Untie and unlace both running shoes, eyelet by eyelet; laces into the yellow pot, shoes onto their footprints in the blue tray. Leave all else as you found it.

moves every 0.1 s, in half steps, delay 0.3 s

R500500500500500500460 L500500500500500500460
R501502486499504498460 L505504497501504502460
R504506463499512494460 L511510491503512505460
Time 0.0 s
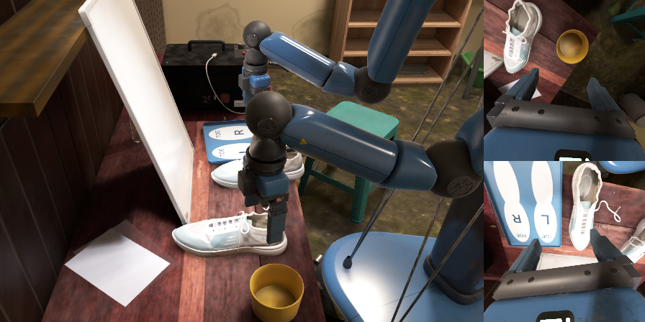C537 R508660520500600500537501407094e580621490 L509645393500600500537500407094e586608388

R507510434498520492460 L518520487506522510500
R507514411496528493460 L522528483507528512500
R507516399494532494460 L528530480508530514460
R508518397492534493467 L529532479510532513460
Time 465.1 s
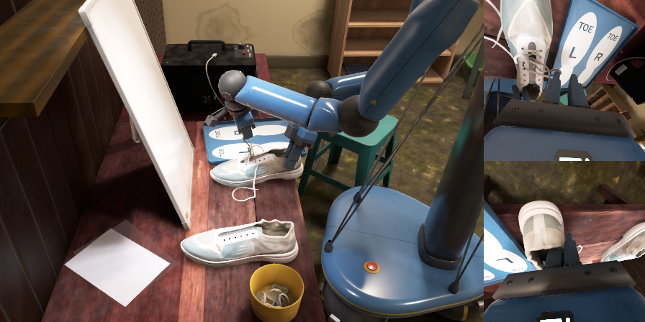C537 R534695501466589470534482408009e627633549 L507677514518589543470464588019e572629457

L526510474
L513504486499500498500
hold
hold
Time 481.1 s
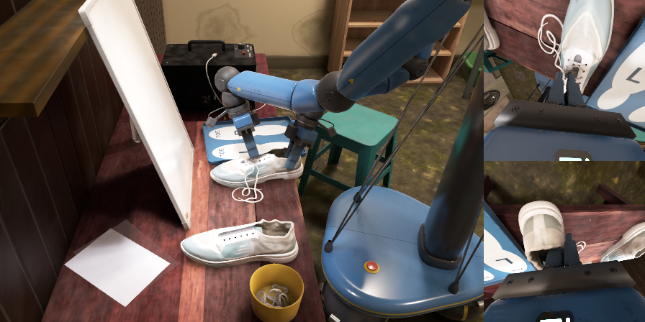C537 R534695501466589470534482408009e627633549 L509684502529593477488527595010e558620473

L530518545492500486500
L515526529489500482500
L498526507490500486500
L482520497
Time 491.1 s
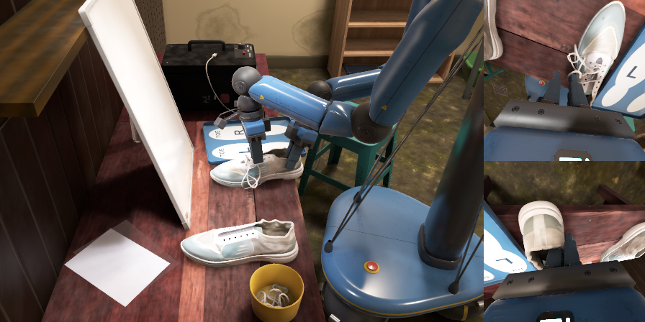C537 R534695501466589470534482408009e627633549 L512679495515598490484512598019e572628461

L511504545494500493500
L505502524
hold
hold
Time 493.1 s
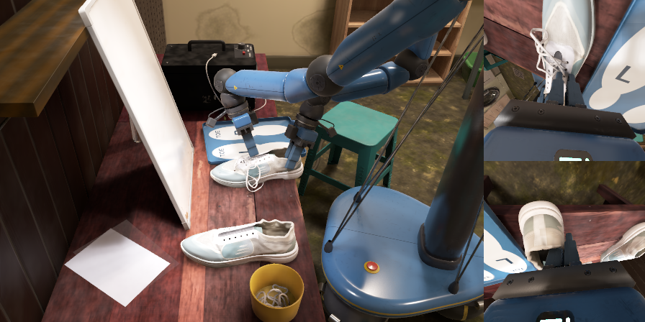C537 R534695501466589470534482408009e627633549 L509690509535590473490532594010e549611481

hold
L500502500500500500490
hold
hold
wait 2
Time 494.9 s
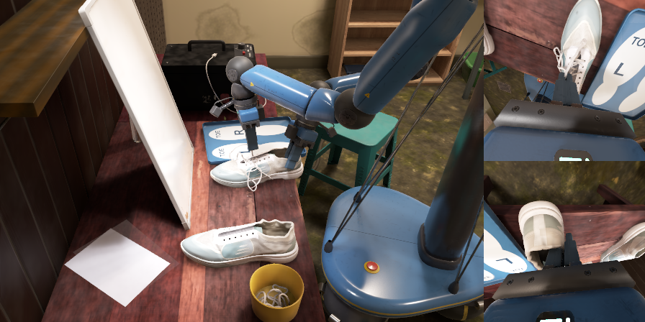C537 R534695501466589470534482408009e627633549 L507673496508599492483509598001e571628462

L493554462492498471500
L497546474492498473500
L497532484494498481500
L500518492497500488500
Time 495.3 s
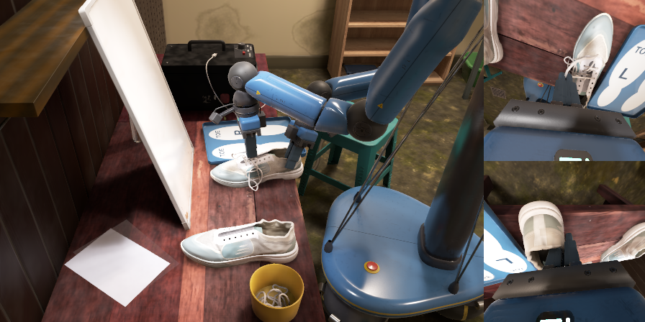C537 R534695501466589470534482408009e627633549 L506681486520597491483512598001e567627459

L499508496
hold
hold
hold
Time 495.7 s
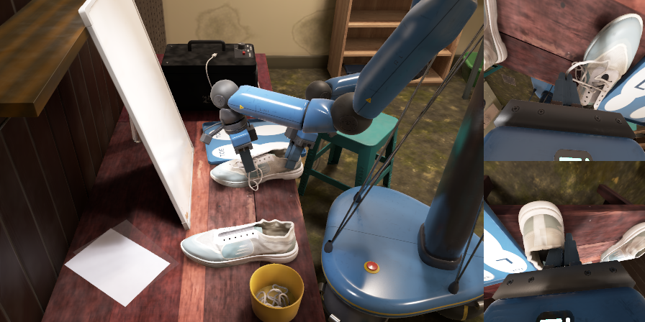C537 R534695501466589470534482408009e627633549 L506685483530595489484517597001e562625461

L500500500502500499518
hold
L500500500
hold
hold
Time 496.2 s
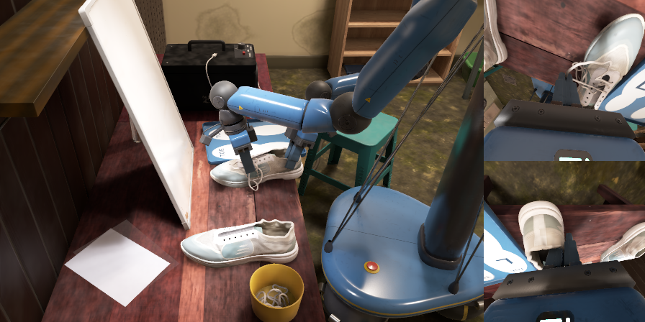C537 R534695501466589470534482408009e627633549 L506685483530595489484516597001e562625460

hold
L502496499501500504500
L506488498503500510500
L514476504503500518500
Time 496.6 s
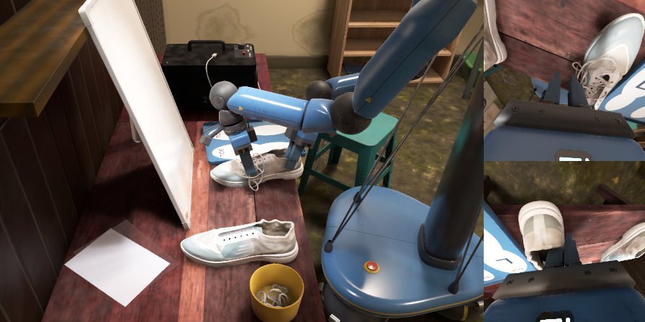C537 R534695501466589470534482408009e627633549 L506685483530595489484516597019e562625460

L523464516505502524500
L526472540503502518500
L525492570497502505500
L521506588493502496500
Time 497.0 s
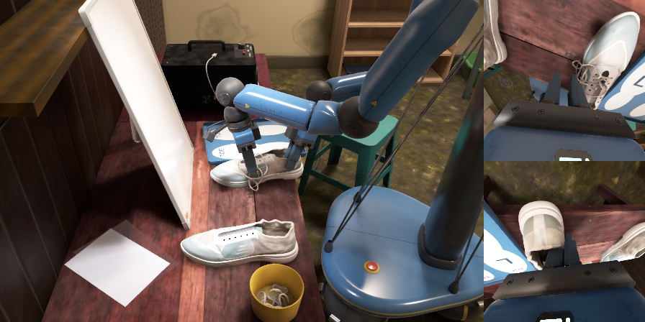C537 R534695501466589470534482408009e627633549 L509680485518598492483511598019e571628458

L520510590491502492500
L518508576491502492500
L514504556493502492500
L508502535496502495500
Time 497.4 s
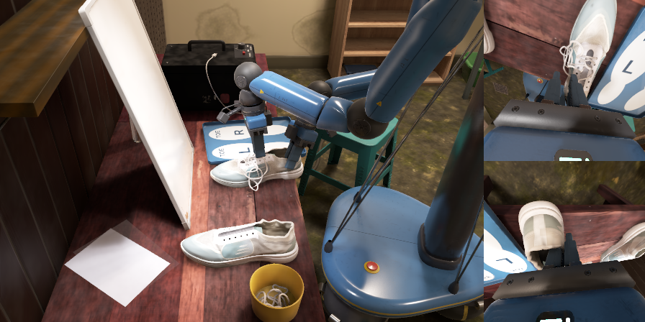C537 R534695501466589470534482408009e627633549 L513680500517598488484515598019e570627465

hold
hold
hold
hold
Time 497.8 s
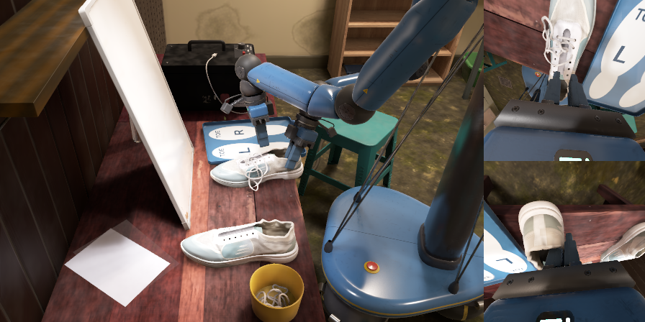C537 R534695501466589470534482408009e627633549 L516681511521596483486520597019e566624471

L498512501496500493491
L498524501489500484500
L496530501486500481500
L494530500487500483500
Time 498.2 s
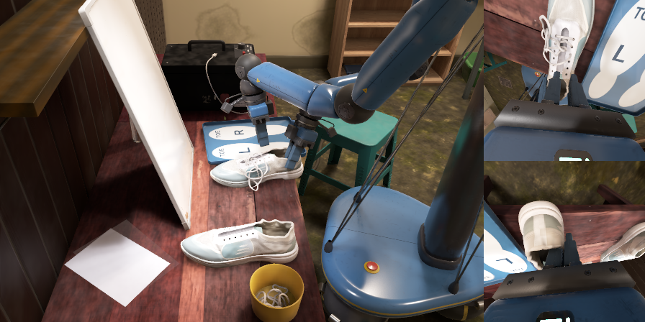C537 R534695501466589470534482408009e627633549 L516681511522596483486520597019e565623472

L486522496491500490500
L476516495496500495500
L471512494
L471508494
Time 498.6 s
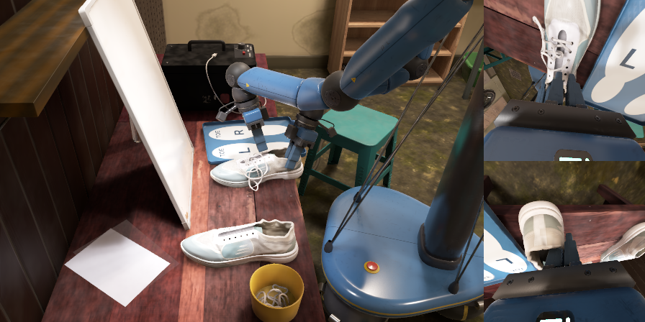C537 R534695501466589470534482408009e627633549 L515688511534590474490531594010e556616479

L482506495
L494506500
hold
hold
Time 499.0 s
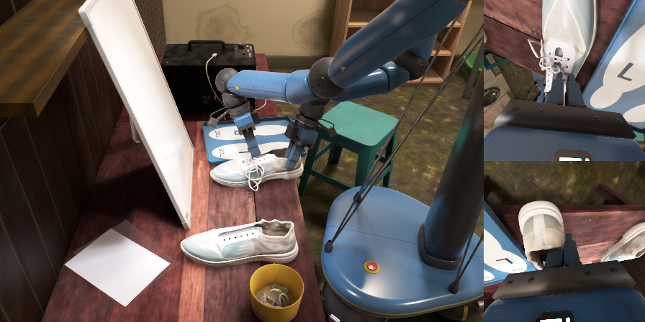C537 R534695501466589470534482408009e627633549 L509690509535590473490532594010e549611481

L500502500
hold
hold
L500502500500500500490
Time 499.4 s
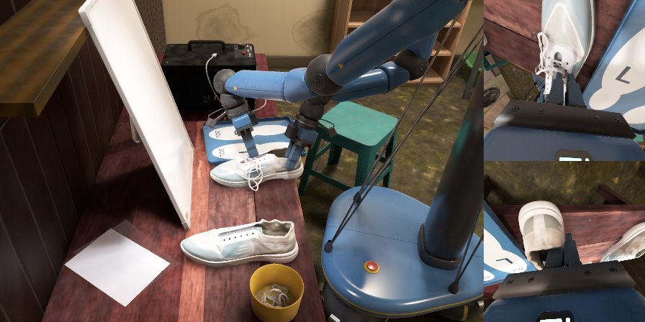C537 R534695501466589470534482408009e627633549 L509690509535590473490532594010e549611481

hold
hold
hold
L500500500
L501480502
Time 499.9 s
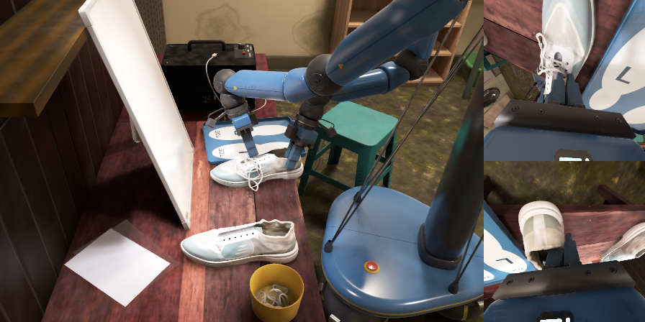C537 R534695501466589470534482408009e627633549 L509690509535590473490532594000e549611481

L501458504503500503500
L497446511514498511500
L493442519522496517500
L489444520526496519500
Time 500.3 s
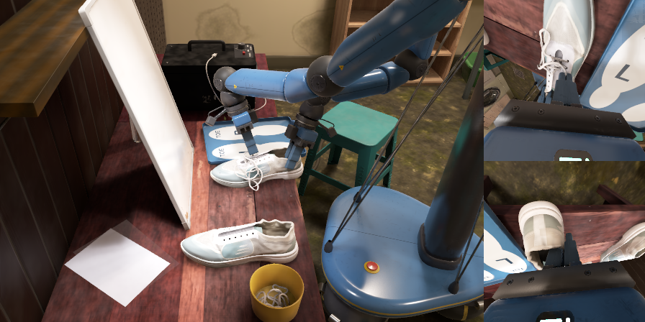C537 R534695501466589469534482408009e627633549 L509686510534590474490531595000e551613480

L487446520526496519500
L486440525528496519500
L485432527530496518500
L482422530530494518500
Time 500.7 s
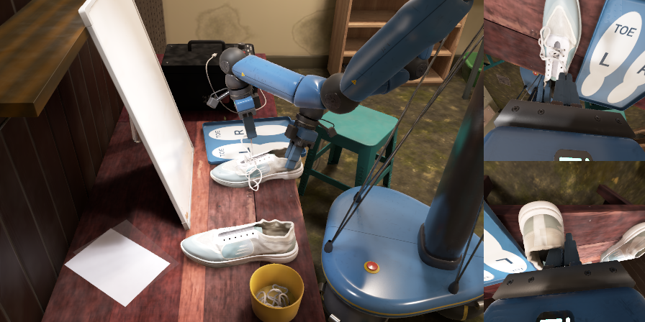C537 R534695501466589470534482408009e627633549 L507673514521598492484511598000e560620473

L479414535532494516500
L478410540531496514500
L478414540529496512500
L477470544523498508500
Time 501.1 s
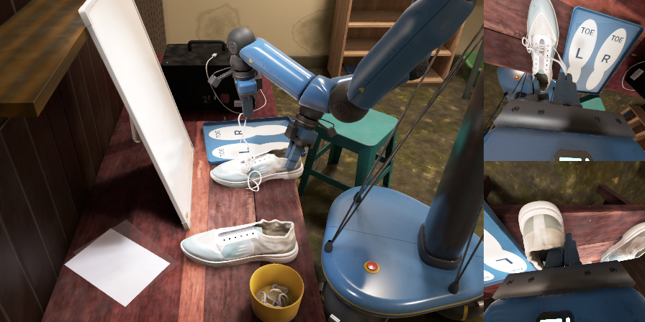C537 R534695501466589470534482408009e627633549 L503656521507598516480485597000e562623470

L475536549516498504500
L477576548511498503500
L481590543510500505500
L483596540510500505500
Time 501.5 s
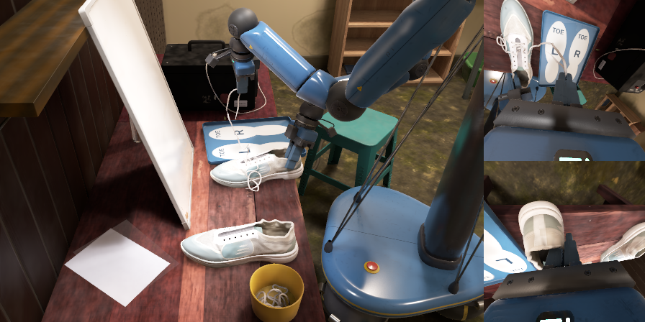C537 R534695501466589470534482408009e627633549 L498649531500594533480467592000e561622470

L483598540510498505500
L483596540508498506500
L483596540508498506500
L483596540508498506500
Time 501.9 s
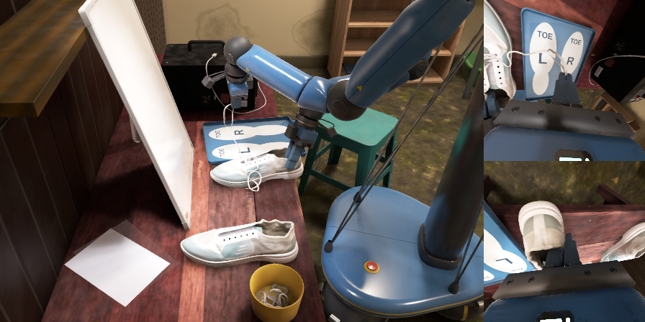C537 R534695501466589470534482408009e627633549 L493669541496591540480460589000e561622472

L482596539508498506500
L485586534509496510500
L488572529508494514500
L493550519507492517500
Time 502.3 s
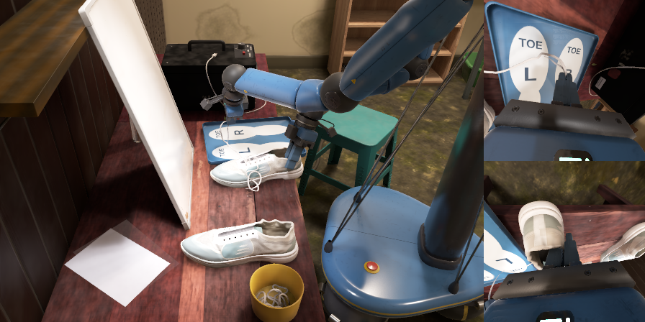C537 R534695501466589470534482408009e627633549 L489690550492588546481453586000e556617477

L498528509504492515500
L501514502
hold
L500502500501500502500
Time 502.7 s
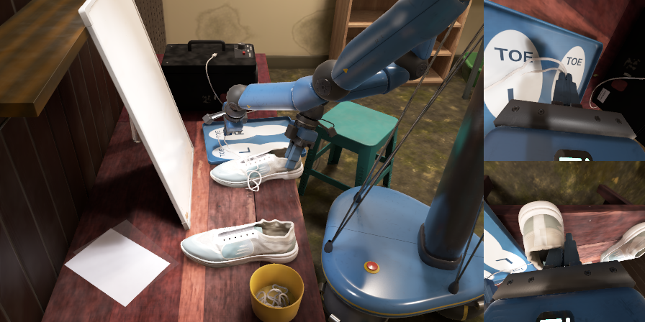C537 R534695501466589470534482408009e627633549 L487701554480584550482447583000e554614481

hold
hold
hold
L500502500500500500510
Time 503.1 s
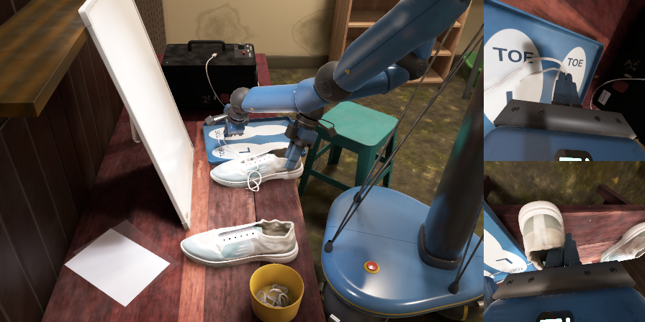C537 R534695501466589470534482408009e627633549 L487701555478584550482446582000e555615481

hold
hold
hold
L502490501498500499500
L505466503494500495500
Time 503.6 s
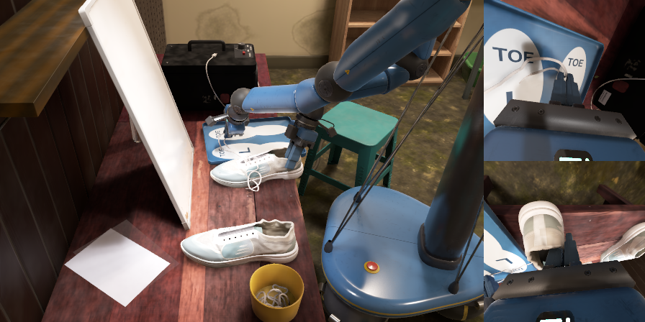C537 R534695501466589470534482408009e627633549 L487701555478584550482446582010e555615481

L508440506490502493500
L513418509487504491500
L518418497482504487500
L523440472476504482500
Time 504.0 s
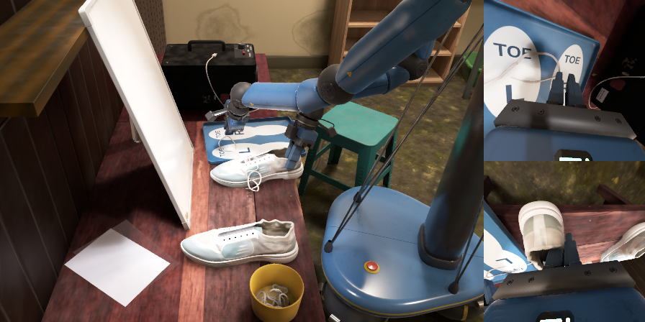C537 R534695501466589470534482408009e627633549 L489692556482587546481451585010e557617480

L528466454472504481500
L532488439469506480500
L534500430470506477500
L533504428470506477500
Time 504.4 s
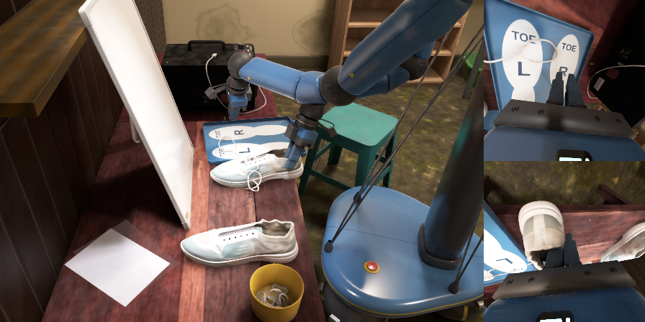C537 R534695501466589470534482408009e627633549 L494680550493595531479468592010e558617480

L533506428469506478500
L533506428468506476500
L533504428468506476500
L533504428469506478500
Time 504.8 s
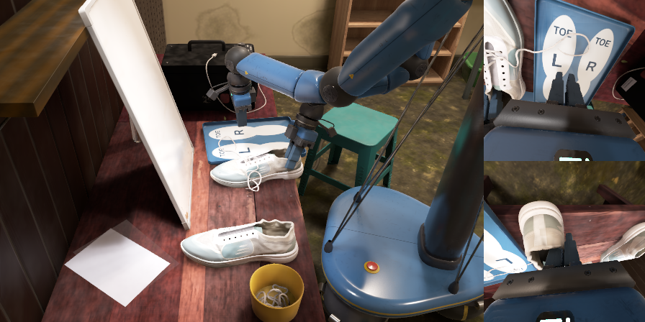C537 R534695501466589470534482408009e627633549 L502681533511599506480496598010e558617479

L533504428469506480500
L534506430472506481500
L527516442477504484500
L513536465484502488500
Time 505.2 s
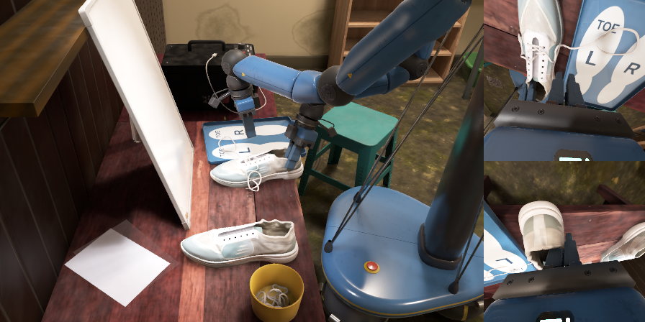C537 R534695501466589470534482408009e627633549 L508681519525596485485519597010e556617478

L497542484491502492500
L481530493
L472516496
L469510494
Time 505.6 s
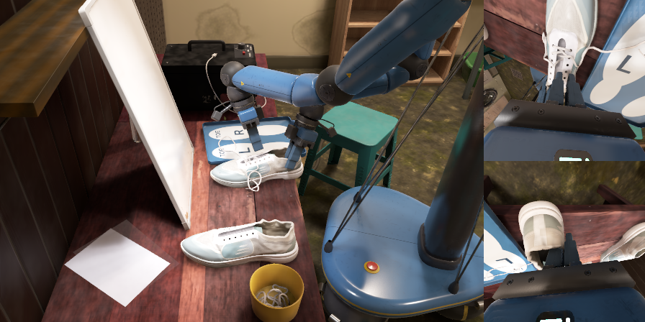C537 R534695501466589470534482408009e627633549 L511689510534590472490533594010e554615479

L474508495
L485508498501500502500
L496508499
hold
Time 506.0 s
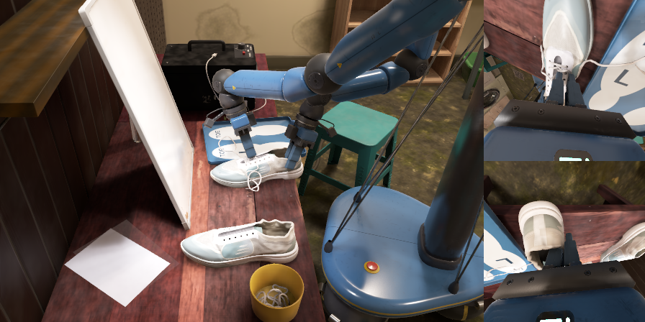C537 R534695501466589470534482408009e627633549 L506691509534590473490532594010e547609482

hold
L500506500501500502495
L500504500501500502495
L500504500500500500495
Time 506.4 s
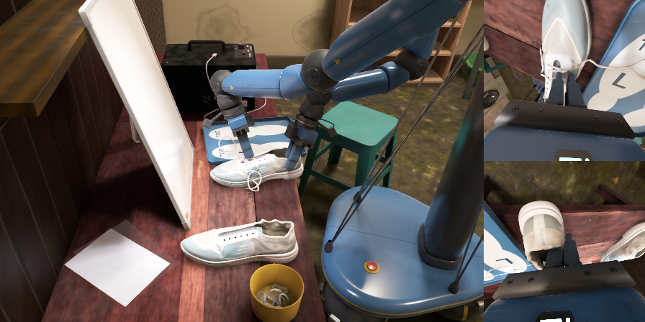C537 R534695501466589470534482408009e627633549 L505691509533590473490532594010e546608482

hold
hold
hold
hold
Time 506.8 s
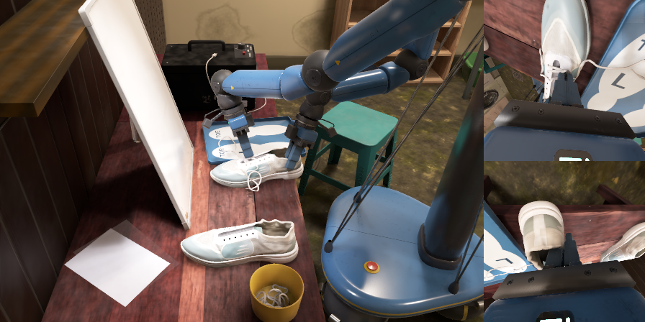C537 R534695501466589470534482408009e627633549 L505691509533590473489532594003e546608482

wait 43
L503498495
L504486486
L506480477499500498500
L508484471
L507492473
L502498487
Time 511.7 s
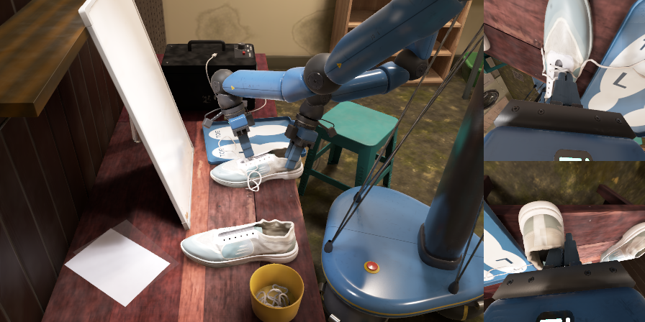C537 R534695501466589470534482408009e627633549 L506688506533590473490532594002e550612479

hold
L500500500
hold
hold
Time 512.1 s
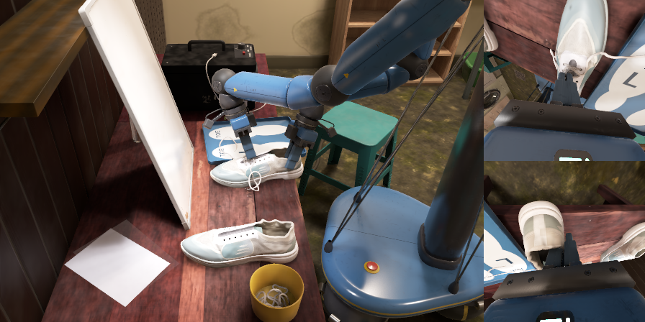C537 R534695501466589470534482408009e627633549 L507687503533590473490532594002e552615476

L500500500500500500508
hold
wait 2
L502494499
L504478501501500502500
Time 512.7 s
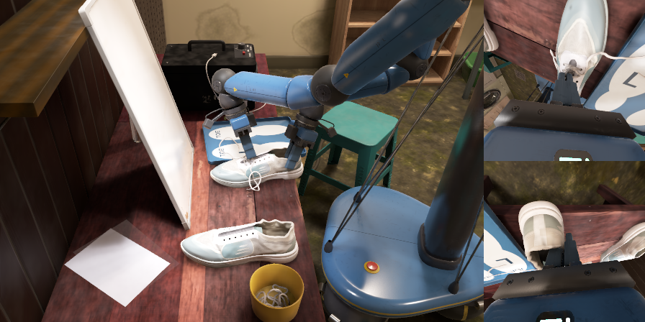C537 R534695501466589470534482408009e627633549 L507687503533590473490532594010e552615476

L512474513
L524488533
L526508538499500498500
L514530527
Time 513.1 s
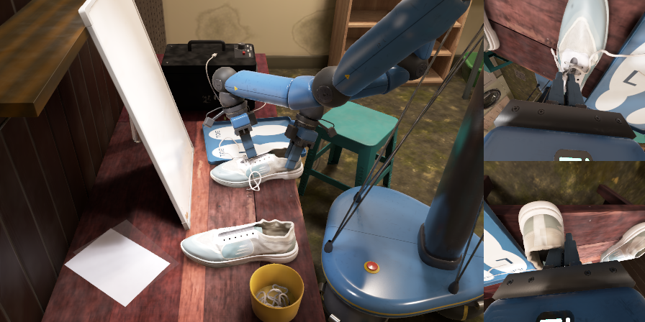C537 R534695501466589470534482408009e627633549 L508684503533591473489532594010e554617476

L498536513
L482524501
L472512496
L471508494
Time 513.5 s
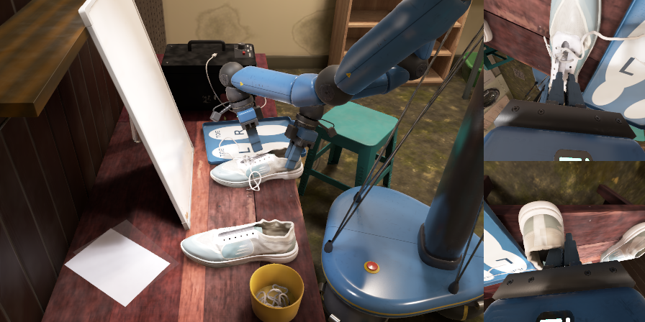C537 R534695501466589470534482408009e627633549 L512688510533590472490533594010e553614480

L478506496
L487506500
L496506499
hold
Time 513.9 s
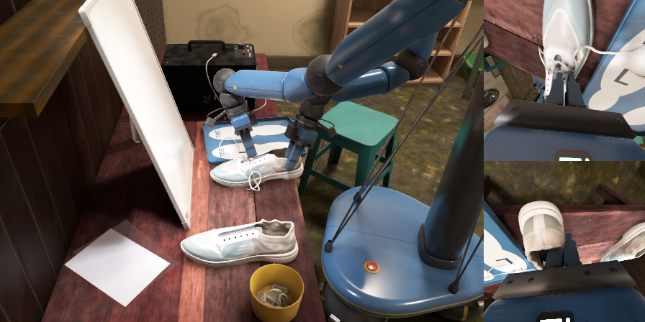C537 R534695501466589470534482408009e627633549 L506691509533590473490532594010e547609482

hold
L500502500500500500495
L500502500500500500495
L500502500500500500495
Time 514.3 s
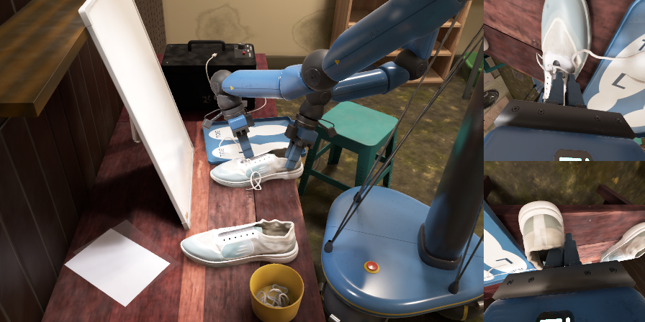C537 R534695501466589470534482408009e627633549 L505691509533590473490532594010e546608482

hold
hold
hold
hold
hold
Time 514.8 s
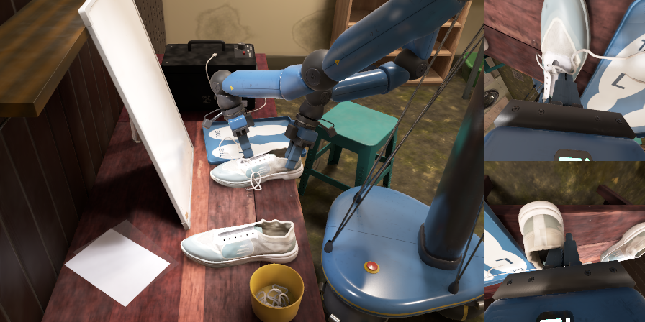C537 R534695501466589469535482408008e627633549 L505691509533590473490532594002e546608482

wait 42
L500496494
L500484485
L497480474
L490486457
L484492451
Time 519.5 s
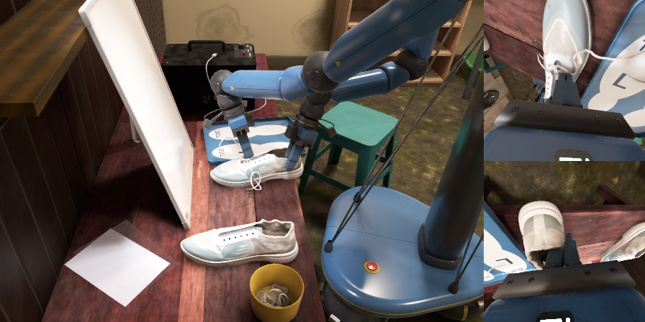C537 R534695501466589469534482408009e627633549 L505689507533590473490532594002e548610481

L486496458
L492498473
hold
hold
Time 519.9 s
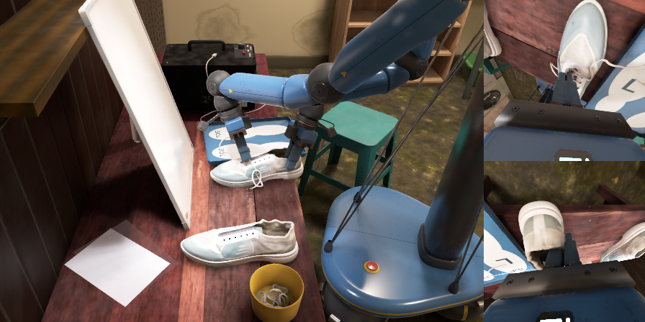C537 R534695501466589470534482408009e627633549 L503688498533590473490532594002e550614475

hold
hold
hold
hold
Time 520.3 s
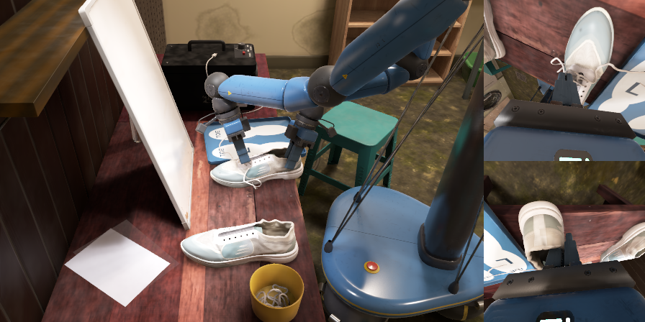C537 R534695501466589469534482408009e627633549 L502687497533590473490532594002e550614474

L500500500500500500517
hold
hold
hold
hold
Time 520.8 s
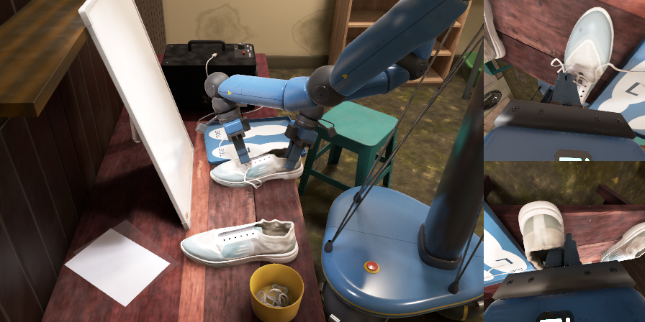C537 R534695501466589469535482408008e627633549 L502687497533590473490532594003e550614474

hold
hold
L499486498
L501466498
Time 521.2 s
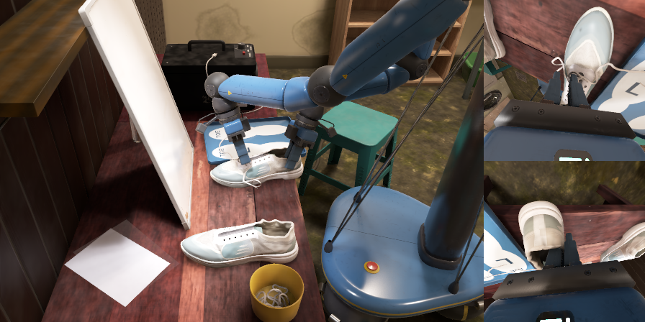C537 R534695501466589469535482408008e627633549 L502687497533590473490532594019e550614474

L508468506504500507500
L516484518509502516500
L530498539507500508500
L542506559499498496500
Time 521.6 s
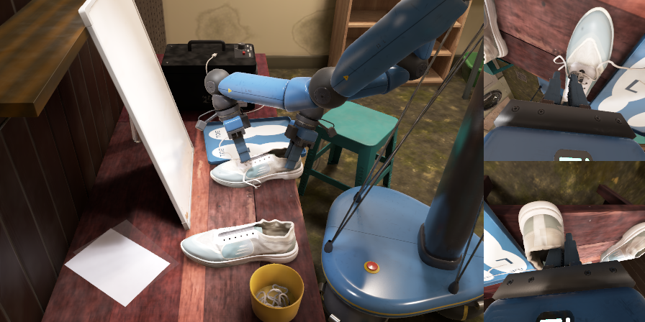C537 R534695501466589469535482408008e627633549 L503682497531591474489531595019e553617472

L537510556495500489500
L526508540493500490500
L516504520496500493500
L506500507
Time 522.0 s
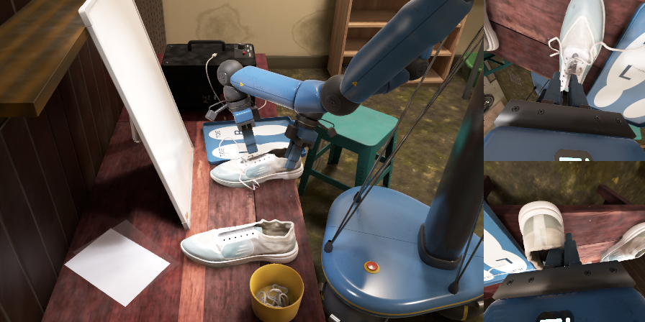C537 R534695501466589470534482408009e627633549 L510682506529592475488529595019e557618476

hold
hold
L496520499500500500491
L493540498
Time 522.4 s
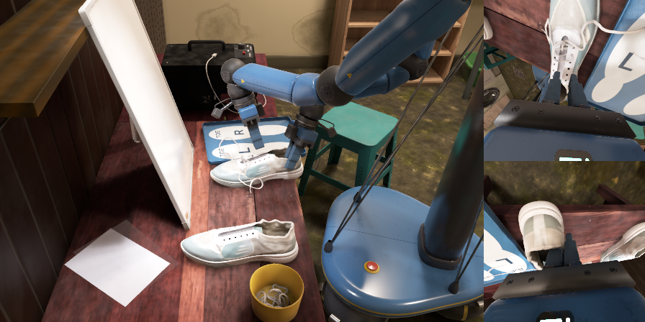C537 R534695501466589470534482408009e627633549 L513683510533590473490532594019e556616478

L484532496
L474518495
L469510494500500500500
L471508494
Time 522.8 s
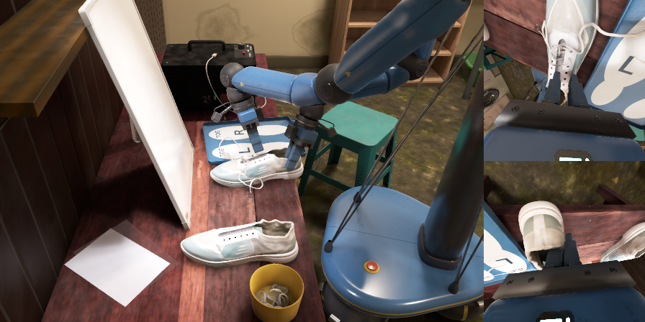C537 R534695501466589470534482408009e627633549 L512688510533590473490532594019e553614480

L482508497
L494506500
L498504501501500502500
L501504498
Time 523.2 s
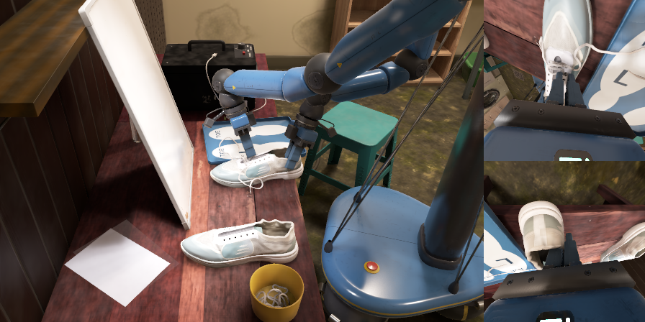C537 R534695501466589470534482408009e627633549 L505691509534590472490532594010e546608482

L501504498
hold
hold
L502504499500500500490
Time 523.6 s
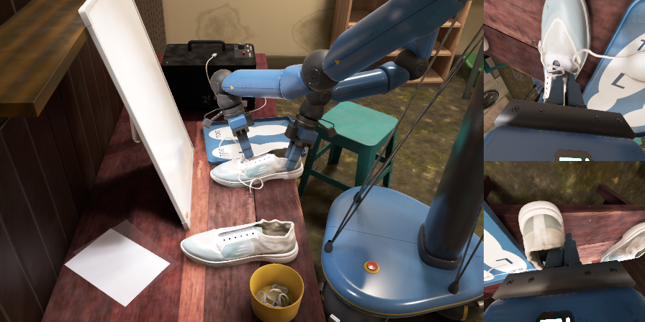C537 R534695501466589470534482408008e627633549 L505691509533590473490532594010e547608482

hold
hold
hold
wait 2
L502502499
